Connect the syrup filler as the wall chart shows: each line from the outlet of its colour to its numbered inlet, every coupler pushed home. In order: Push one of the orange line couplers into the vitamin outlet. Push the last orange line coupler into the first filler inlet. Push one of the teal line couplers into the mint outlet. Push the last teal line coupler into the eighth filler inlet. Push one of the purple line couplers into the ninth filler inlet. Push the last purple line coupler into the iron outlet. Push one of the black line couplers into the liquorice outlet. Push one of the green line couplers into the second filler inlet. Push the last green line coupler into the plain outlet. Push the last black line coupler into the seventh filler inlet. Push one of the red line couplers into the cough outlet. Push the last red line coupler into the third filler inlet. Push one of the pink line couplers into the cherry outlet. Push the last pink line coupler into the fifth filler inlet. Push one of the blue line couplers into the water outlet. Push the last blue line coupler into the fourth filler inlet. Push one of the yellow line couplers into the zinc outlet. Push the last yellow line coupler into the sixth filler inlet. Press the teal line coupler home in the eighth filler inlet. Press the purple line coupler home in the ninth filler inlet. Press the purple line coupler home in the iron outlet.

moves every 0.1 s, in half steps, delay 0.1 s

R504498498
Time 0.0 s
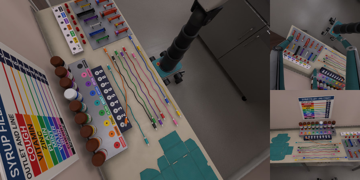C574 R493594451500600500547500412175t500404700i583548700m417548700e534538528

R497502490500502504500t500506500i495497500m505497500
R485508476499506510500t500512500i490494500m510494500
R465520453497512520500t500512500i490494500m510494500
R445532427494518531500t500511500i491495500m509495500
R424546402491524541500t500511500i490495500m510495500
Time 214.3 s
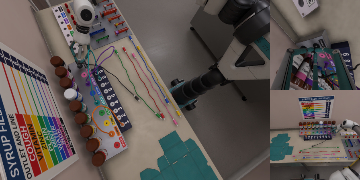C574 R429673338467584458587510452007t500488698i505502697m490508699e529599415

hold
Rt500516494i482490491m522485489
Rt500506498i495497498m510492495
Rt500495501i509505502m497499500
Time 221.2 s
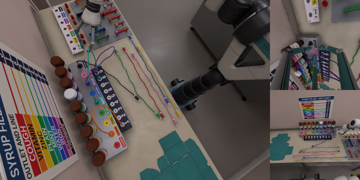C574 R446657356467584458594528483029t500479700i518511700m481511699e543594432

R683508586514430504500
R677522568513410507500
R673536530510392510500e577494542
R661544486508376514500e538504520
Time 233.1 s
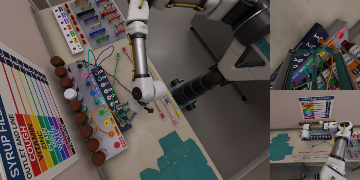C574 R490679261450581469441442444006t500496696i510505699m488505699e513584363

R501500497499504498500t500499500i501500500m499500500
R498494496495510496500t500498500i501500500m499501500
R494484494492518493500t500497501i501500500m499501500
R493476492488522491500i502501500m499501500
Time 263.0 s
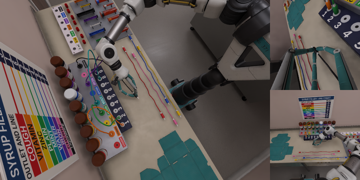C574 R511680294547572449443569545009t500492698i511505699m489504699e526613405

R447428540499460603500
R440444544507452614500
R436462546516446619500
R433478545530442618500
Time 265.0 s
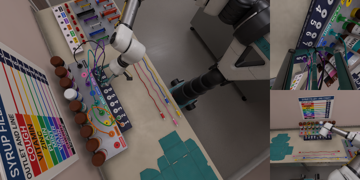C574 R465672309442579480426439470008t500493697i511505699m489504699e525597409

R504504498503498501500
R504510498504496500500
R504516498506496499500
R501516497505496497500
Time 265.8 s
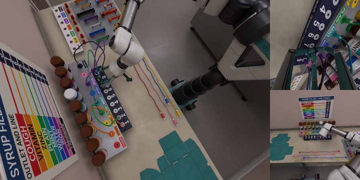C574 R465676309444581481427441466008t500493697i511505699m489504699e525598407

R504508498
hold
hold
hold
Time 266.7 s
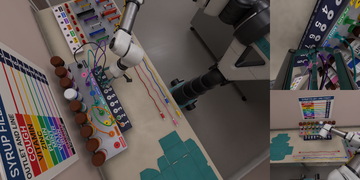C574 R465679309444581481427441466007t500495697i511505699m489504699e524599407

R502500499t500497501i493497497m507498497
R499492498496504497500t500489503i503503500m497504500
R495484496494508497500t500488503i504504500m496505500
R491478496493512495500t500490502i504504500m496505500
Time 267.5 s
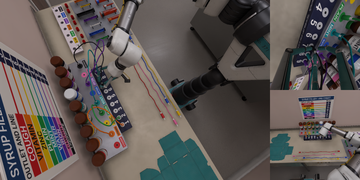C574 R463676308445581482423442473025t500481700i516509700m484510699e524598406

Ri497498500
Ri495497500m503498501
Ri495497500
Ri495497500m504498500
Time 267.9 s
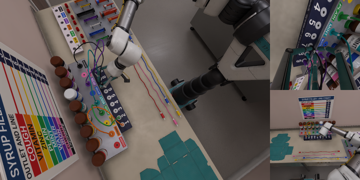C574 R463675308445581481423442474021t500481700i513508700m486508699e524598406

Ri495497500m505497500
Ri495497500m505497500
Ri495497500m505497500
Ri498499499m502499499
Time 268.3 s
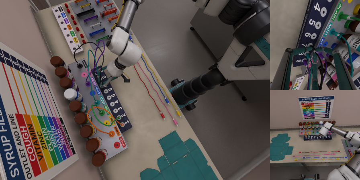C574 R463675308445581481423442474012t500481700i507504700m491505700e524598407

Rt500510497i488493495m512493495
Rt500519494i478487489m522488490
R504498498t500524491i472483485m528484485
R506504499
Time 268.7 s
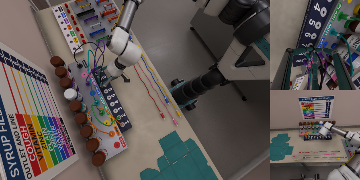C574 R463675308445581481423442474007t500484699i504503699m493504699e524598406

R507512501
R507518501
R505524502
R506528503
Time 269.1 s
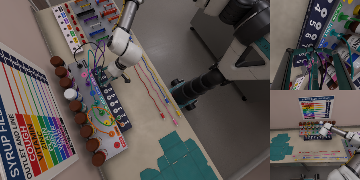C574 R463676308444581481424441474006t500486698i504505699m494506699e524599407

R506528503
R507524505
R510520506
R512520505
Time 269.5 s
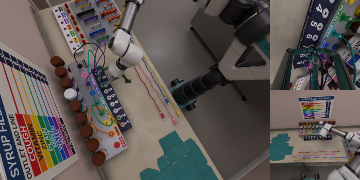C574 R464678308444580480424440474006t500488697i503507699m494507699e524599407

R511518503
R508516502
R504512500
R503506501
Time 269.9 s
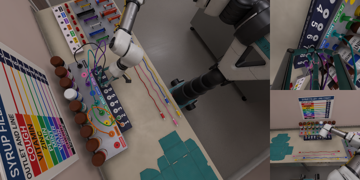C574 R464678308443580480424440474007t500490697i503508699m494509699e525600407

R503500501
R504498503
hold
hold
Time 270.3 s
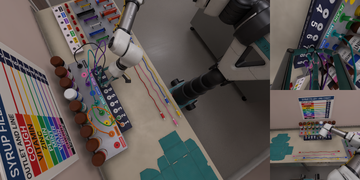C574 R464677308444581481424441474006t500490697i504507700m494508699e524599407

hold
R505496502
R505494502t500516494i475481485m526481486
Rt500510497i483486490m518486491
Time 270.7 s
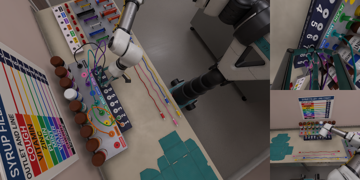C574 R464677308444581481423441474006t500489697i504507700m494507699e524599407

Rt500499500i500496497m501496497
Rt500492502i512503500m490503500
R504496500t500491502i514504500m488504500
Rt500492502i514505501m488504501
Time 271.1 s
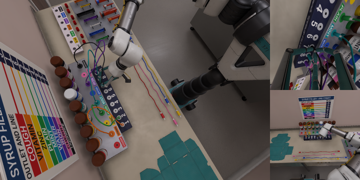C574 R464677309445581481423442474016t500484698i510507699m489508699e524599407

Rt500498501i505503501m496502501
Ri500501500
Rt500501500
R510492501i499499500
R518484504
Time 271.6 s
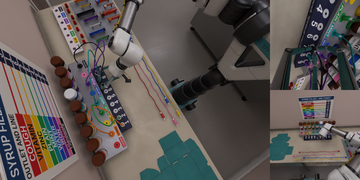C574 R464677309445581481423442474029t500479700i518511699m482511700e525599407

R537466510
R557448517t500498500i501501500m499501500
R578432522499502498500
R596424521495504496500
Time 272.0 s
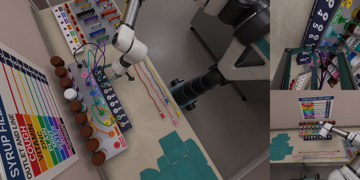C574 R471671311444581481423441474031t500478700i519511700m481511700e527597411

R616426505485510485500i501500500
R634434487475518475500
R647458461460530460500e512488518
R653480438451540447500
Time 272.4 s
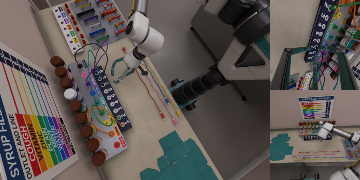C574 R490661310451584476416448487032t500478700i519511700m481511700e529594416

R657502416445550432500
R657516399443558419500
R658528392446564409500
R657536390450568400500
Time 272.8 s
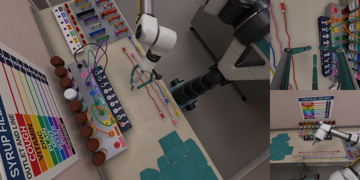C574 R513662298472589463404478519032t500477700i519511700m481511700e528595414

R652550393459568395500
R639564400467564393500e496576472
R617576414475558395500e506584477
R595584431484552402500e512582484
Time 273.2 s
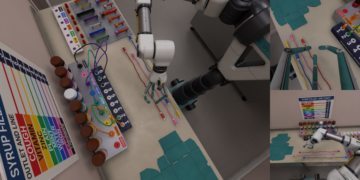C574 R538670281505585448421536550032t500477700i519511700m481511700e525605407

R565578451491542416500
R538568473495534432500
R517548486498522454500
R507530496499514473500
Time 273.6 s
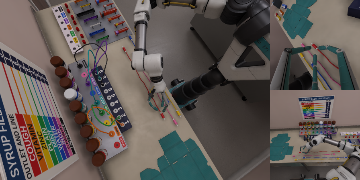C574 R549681273529575440458566562032t500477700i519511700m481511700e527617404

hold
R504504498
R502500499499500498500
hold
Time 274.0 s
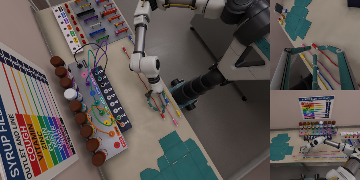C574 R550684272532572439466569564032t500477700i519511700m481511700e528620405

hold
hold
R509500491
R513502482
R520508469
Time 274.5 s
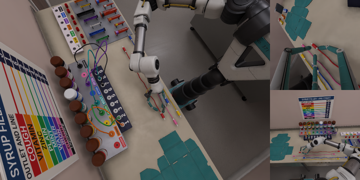C574 R550684272533572438467570563032t500477700i519511700m481511700e528621404

R522516461498500501500
R522524461
R520530466
R513532477
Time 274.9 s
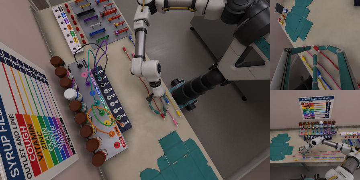C574 R553687266533571438466570563032t500477700i519511700m481511700e527624398

R509532488500500500500
R504528495
R504520498
R502512499
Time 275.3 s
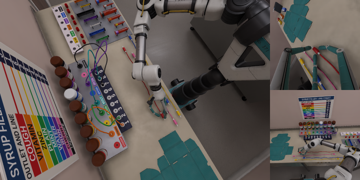C574 R554691264533571438467570563032t500477700i519511700m481511700e527626397

Ri500502500
R504508498i501504501m499504501
R504506498t500504500i498503501m503503501
Rt500506500i496501501m505501501
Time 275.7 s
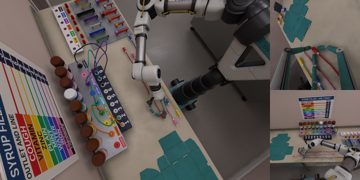C574 R554692264533571438467571563029t500478700i519507698m481507699e527627397

Rt500506500
Rt500506500i496501501m505501501
Rt500506500i496501501m505501501
Rt500506500i496501501m505501501
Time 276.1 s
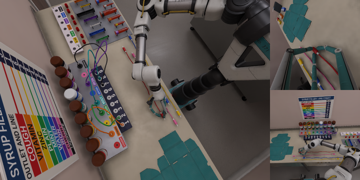C574 R554692264533571438467570563016t500485700i514505699m487504699e527627397

Rt500501499i495500500m501503500
Rt500505498i496500499m505500498
Rt500510496i490497496m512496495
Rt500515495i484494494m519492493
Rt500516495i483493493m519491493
R503498501t500515495
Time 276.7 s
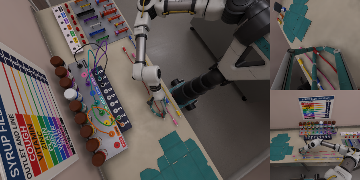C574 R554692264533571438467571562011t500488699i511504699m489504699e527627397

R501492502t500514495
R500482504i483492493
R499472507
R498460508t500509497i482492492m519491492
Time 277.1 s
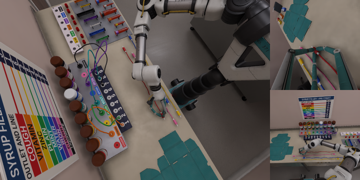C574 R554691265533571438467570563008t500493697i511504699m489504699e527626397

R499454510
R498456508t500505499i484493494m518493493
R498464505m518494493
R500476504i483494494
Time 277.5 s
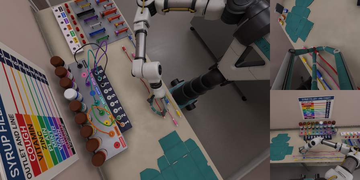C574 R553685266533571438467570563008t500492698i511504699m489503699e527624399

hold
R503494501
hold
hold
R496484493499496510500t500505499i482495493m519495493
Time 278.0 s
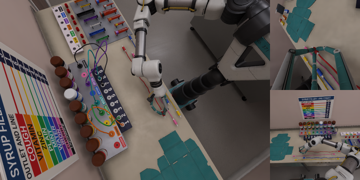C574 R553683267533571438467570563008t500492698i511504699m489504699e527623400

R490470485500490521500
R479446473499480541500
R467430459501470561500e458438443
R455420447504458580500
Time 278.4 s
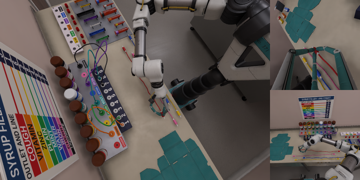C574 R550679265528574439454566560008t500493698i511505699m489504699e525620397

R445422436510450595500
R436438428518440606500i481494492m520495492
R430458422528434610500t500505498i480494492m521495492
R426476417539428611500t500506498i479494492m522495492
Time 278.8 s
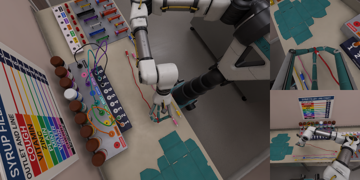C574 R538668254499586449411523540008t500493698i511505699m489504699e515605376

R425486416546426607500i480494492m521495492
R427492419554428600500i480494492e502404322
R429494423557434589500t500505499m522495492
R425494429557442576500i480495492
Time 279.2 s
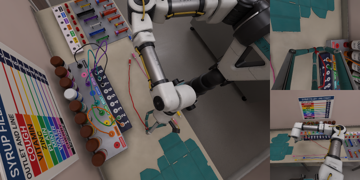C574 R524667242468588466406466500008t500493698i511505699m489505699e514591348

R421496434553452560500
R416496441542466543500t500504498m522496491
R414498451529478528500
R415502457
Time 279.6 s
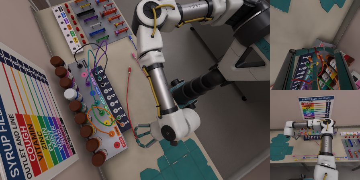C574 R510667233450584478422445470008t500494698i511506699m489505699e518584331

R417506463i479494492
R420510466m523496491
R425512470
R436512473
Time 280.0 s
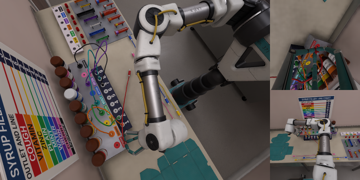C574 R498668228448583479424444467008t500494698i511506699m489505699e519585328

R445508478t500503499
R462504484t500510496i483491493m518490492
R478500489
Ri483491493
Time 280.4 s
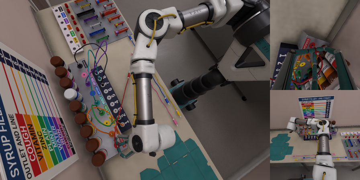C574 R489670225448583479424444467007t500494697i511506699m489504699e520587326

Rt500509497
hold
hold
hold
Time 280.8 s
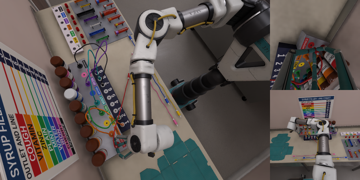C574 R489670225448583479424444467007t500494697i511506699m489504699e520587326

R503508501505492504500
R503516501510486506500
R503520501510486506500
R504518500
